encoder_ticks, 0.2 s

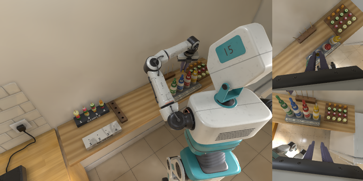R joints 137 72 -98 134 -68 89 -140, 348 -236 188, 34 15 -93, 41 -91 0, 27. L joints 122 16 -97 84 -72 88 -120, 503 31 199, 25 -3 -97, -13 -99 0, 15. Torso joints 360. Base. Camera -364 464 921, 70 -6 -71, -13 -99 -4
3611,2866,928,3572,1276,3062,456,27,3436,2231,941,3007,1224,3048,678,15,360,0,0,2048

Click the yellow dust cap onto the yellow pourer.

3610,2867,928,3572,1276,3061,455,27,3409,2140,965,2888,1216,3044,565,0,360,0,0,2048
